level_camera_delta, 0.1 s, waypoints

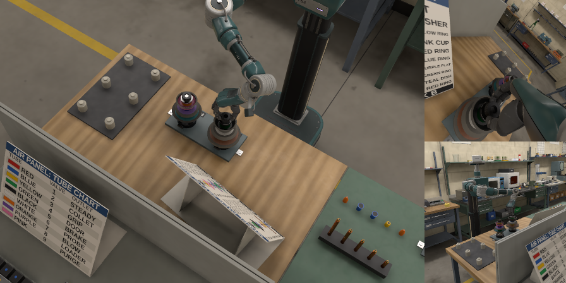R 100 1471 1006, -1 100 -2, -97 -1 25, 26, tips 15 24 124, 24 65 125, 7 65 125, -10 43 56, -22 42 51. Base. Camera 2506, 3 85 52, 100 -4 0

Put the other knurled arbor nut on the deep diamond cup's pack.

R502500499500500500501t499499500i500501500m500501500r500499500l500500500 B500500500
